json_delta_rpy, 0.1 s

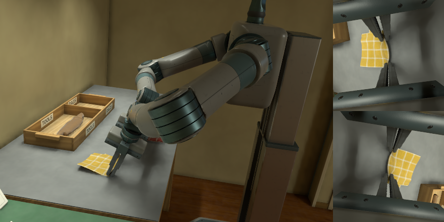R 489 200 18, 34 13 -93, 94 3 35, 9. L 486 303 17, 36 -11 -93, -93 -3 -36, 4. Base. Camera 224 1231 604, 9 -94 -34, -99 -13 10

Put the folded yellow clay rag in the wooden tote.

{"right": {"position": {"x": 2.7, "y": 0.0, "z": 6.9}, "grip": 0.03}, "left": {"position": {"x": 2.9, "y": 0.3, "z": 7.0}, "rotation": {"roll": 0.2, "pitch": 0.2, "yaw": 0.0}, "grip": 0.00}}
